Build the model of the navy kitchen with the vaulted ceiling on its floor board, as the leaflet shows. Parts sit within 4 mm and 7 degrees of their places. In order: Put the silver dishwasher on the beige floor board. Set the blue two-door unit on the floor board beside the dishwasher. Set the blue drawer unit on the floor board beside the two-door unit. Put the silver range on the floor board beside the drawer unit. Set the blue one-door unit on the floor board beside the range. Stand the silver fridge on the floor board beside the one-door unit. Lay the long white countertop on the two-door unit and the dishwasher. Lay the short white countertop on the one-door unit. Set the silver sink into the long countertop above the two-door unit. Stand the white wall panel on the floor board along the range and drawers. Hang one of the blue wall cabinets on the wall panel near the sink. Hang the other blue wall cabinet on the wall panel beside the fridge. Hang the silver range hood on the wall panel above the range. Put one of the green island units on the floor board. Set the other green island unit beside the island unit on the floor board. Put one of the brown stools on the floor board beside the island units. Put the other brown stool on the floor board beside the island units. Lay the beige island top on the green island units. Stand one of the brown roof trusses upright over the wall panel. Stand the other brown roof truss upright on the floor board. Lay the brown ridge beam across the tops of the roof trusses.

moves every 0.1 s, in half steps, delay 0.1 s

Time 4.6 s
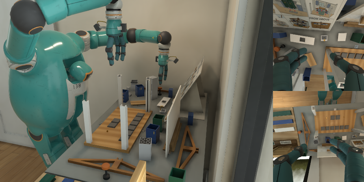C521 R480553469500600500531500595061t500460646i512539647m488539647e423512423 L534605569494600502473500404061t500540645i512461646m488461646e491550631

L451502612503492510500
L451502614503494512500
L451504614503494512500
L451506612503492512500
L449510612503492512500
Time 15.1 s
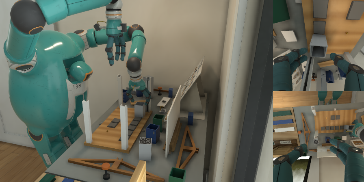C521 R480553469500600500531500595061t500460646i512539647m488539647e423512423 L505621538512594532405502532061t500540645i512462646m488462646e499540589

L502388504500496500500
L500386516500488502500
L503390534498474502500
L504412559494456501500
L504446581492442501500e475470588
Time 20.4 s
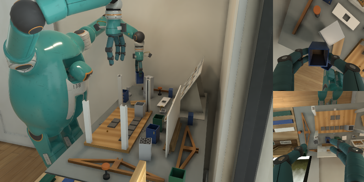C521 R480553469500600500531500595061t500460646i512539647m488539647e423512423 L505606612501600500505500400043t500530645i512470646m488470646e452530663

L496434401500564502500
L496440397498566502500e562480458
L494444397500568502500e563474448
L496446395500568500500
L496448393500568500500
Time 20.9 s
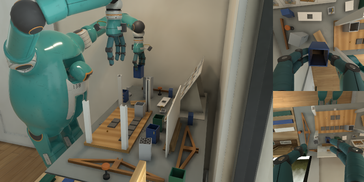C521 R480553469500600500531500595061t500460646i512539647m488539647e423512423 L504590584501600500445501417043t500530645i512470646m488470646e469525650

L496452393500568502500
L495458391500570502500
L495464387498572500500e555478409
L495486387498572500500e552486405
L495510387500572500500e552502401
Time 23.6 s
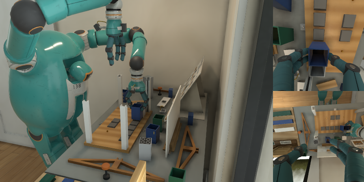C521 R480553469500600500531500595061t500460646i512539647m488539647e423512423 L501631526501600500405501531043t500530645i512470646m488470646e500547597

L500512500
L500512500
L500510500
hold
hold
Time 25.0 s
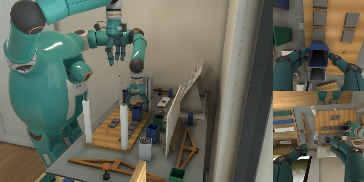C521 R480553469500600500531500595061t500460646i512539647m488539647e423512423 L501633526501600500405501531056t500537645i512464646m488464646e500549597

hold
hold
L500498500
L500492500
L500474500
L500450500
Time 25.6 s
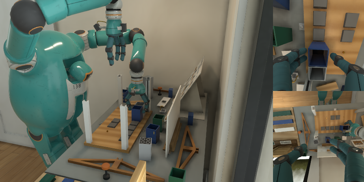C521 R480553469500600500531500595061t500460646i512539647m488539647e423512423 L501632526501600500405501531062t500540645i512461646m488461646e500547597

L500424502
L499406506502496500500e490440515
L493396527504484498500
L485400551508470499500
L479414572510456499500
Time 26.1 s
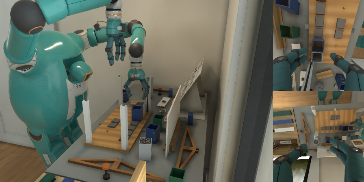C521 R480553469500600500531500595061t500460646i512539647m488539647e423512423 L500609530502600501403501523062t500540645i512461646m488461646e497532605

L475428586514446499500
L472444598516438502500
L470456606516434504500e461464574
L469468611516432506500e454472580
L469478611517430508500
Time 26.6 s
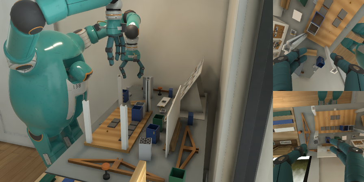C521 R480553469500600500531500595061t500460646i512539647m488539647e423512423 L493592556497599513405501470062t500540645i512461646m488461646e487522625

L469492613517430510500
L469508610515432510500
L472532606511434511500
L474556596509440511500
L476578584507448511500
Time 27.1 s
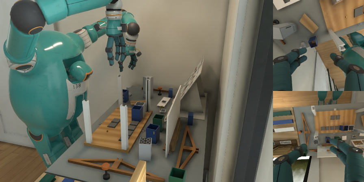C521 R480553469500600500531500595061t500460646i512539647m488539647e423512423 L484595586477596516442500419062t500540645i512461646m488461646e472526648

L481588566505460509500
L488590539503476506500e490520517
L494588518502490502500
L500572504
L500554500
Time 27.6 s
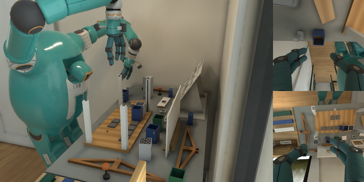C521 R480553469500600500531500595061t500460646i512539647m488539647e423512423 L481618599468594513465501406062t500540645i512461646m488461646e470533652

L500528498
L500512500
L500504500500498500500
hold
L500500500500500500500
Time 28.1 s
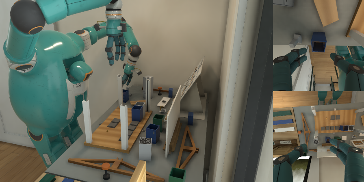C521 R480553469500600500531500595061t500460646i512539647m488539647e423512423 L481624599468594513465501406062t500540645i512461646m488461646e471534651

hold
hold
L500518500
L498538500498500500500
L498546500
L498544500498498500500
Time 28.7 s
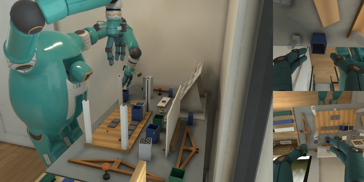C521 R480553469500600500531500595061t500460646i512539647m488539647e423512423 L481629599468594512465500406062t500540645i512461646m488461646e473537650

L500536500
L500526500
L500514500
hold
hold
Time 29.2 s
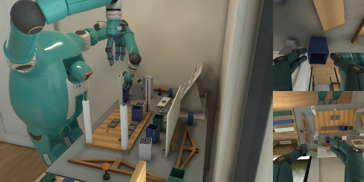C521 R480553469500600500531500595061t500460646i512539647m488539647e423512423 L481637599468594511466500406062t500540645i512461646m488461646e475540649

hold
Lt500492500i500508500m500508500
Lt500498500i500501500m500501500
Lt500493500i500505500m500505500
Li500505500m500504500
Li500505500
Lt500496500i500505500m500504500
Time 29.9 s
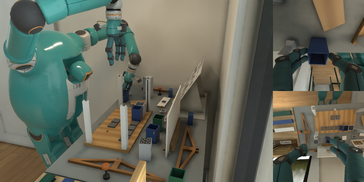C521 R480553469500600500531500595061t500460646i512539647m488539647e423512423 L481637599468594511466500406049t500533645i512467646m488467646e475540650

Lt500496500i500505500m500504500
Lt500499500i500501500m500501500
Lt500493498i500505499m500505499
Lt500486496i500510498m500509498
Lt500484495i500512497m500512497
Lt500485496
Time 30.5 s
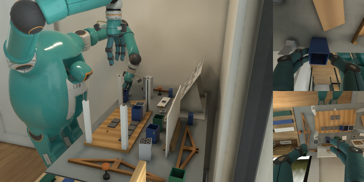C521 R480553469500600500531500595061t500460646i512539647m488539647e423512423 L481637599468594511466500406043t500530645i512470646m488469646e475540650

L500486500t500485496i500513497m500513497
L500464500
L500438500
L500416500e470462515
L502398498500502500500
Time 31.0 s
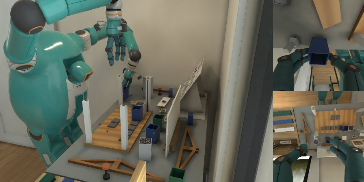C521 R480553469500600500531500595061t500460646i512539647m488539647e423512423 L481627599468594511466500406043t500530645i512470646m488470646e470534652

L503390494502504500500
L504386484502510500500
L505390468502516500500
L511394451502524502500
L514404437502532502500e544460444
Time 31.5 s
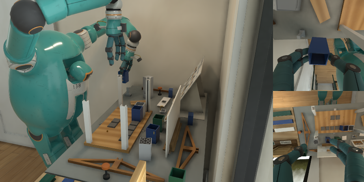C521 R480553469500600500531500595061t500460646i512539647m488539647e423512423 L481597594470594514457500410043t500530645i512470646m488470646e469526650

L515416425500538500500
L517426413500544500500
L520446399500550502500
L521474390500556502500
L521500386500558500500e557488373
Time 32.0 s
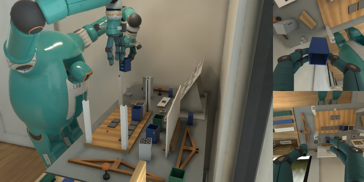C521 R480553469500600500531500595061t500460646i512539647m488539647e423512423 L486577570478594525425500434043t500530645i512470646m488470646e484517625

L521518386500558500500e547498372
L519534389500556500500e538512377
L519548393500554500500e532526383
L518558399498550500500e523534392
L518564403498550500500e514538399
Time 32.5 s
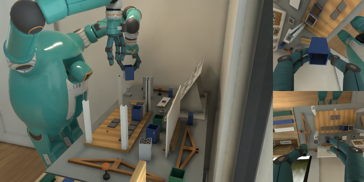C521 R480553469500600500531500595061t500460646i512539647m488539647e423512423 L491585540494594535402500481043t500530645i512470646m488470646e494521592

L517570407498548498500e508542402
L517576411498546498500e503548408
L516584419498542500500e500554420
L515594433498536500500e497558431
L510598455498524498500
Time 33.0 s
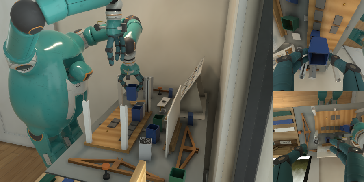C521 R480553469500600500531500595061t500460646i512539647m488539647e423512423 L495605516508594534403500524043t500530645i512470646m488470646e494535568

L504594480
L502580496498502500500
L502562500
L500542500
L500522502
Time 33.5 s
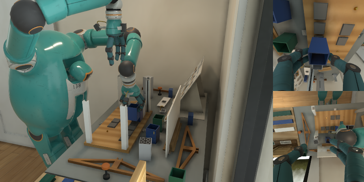C521 R480553469500600500531500595061t500460646i512539647m488539647e423512423 L497626512511594533405500531043t500530645i512470646m488470646e494547563

hold
L500502500
hold
hold
hold
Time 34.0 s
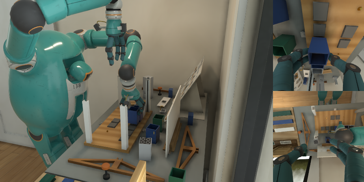C521 R480553469500600500531500595061t500460646i512539647m488539647e423512423 L497628512511594533405501531043t500530645i512470646m488470646e494547563

hold
L501504506498500500500
L503510512498498500500
L501512510
L500512502
L500512498
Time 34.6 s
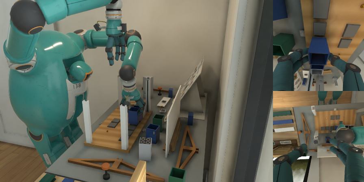C521 R480553469500600500531500595061t500460646i512539647m488539647e423512423 L497630514511594532405501530043t500530645i512470646m488470646e495548564

L500514500
L500512500
L500508500
hold
L498504500
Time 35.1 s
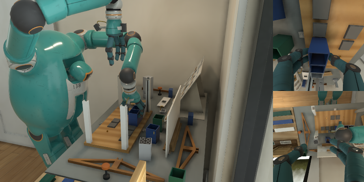C521 R480553469500600500531500595061t500460646i512539647m488539647e423512423 L497633514511594532405501530043t500530645i512470646m488470646e495550564

hold
hold
R506518497500490500500 Lt500492499i500507499m500506499
R513538491500478500500 Lt500501500i500501500m500501500
R524556484500458500500 L498502500t500502500i500499500m500499500
R534564477500440500500 L498496500t500503500i500497500m500497500
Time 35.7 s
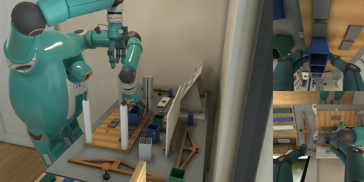C521 R482559468499600500520500598061t500460646i512539647m488539647e425516422 L497633513511594532405501530045t500531645i512469646m488469646e495550564

R541568474500428500500 L500476500t500503500i500496500m500496500
R543564474500424498500 L502452500t500505500i500495500m500495500
R543562474498422498500 L502426504498500500500
R543560472498422500500 L503412514
R543558472498422500500 L506404537494500501500
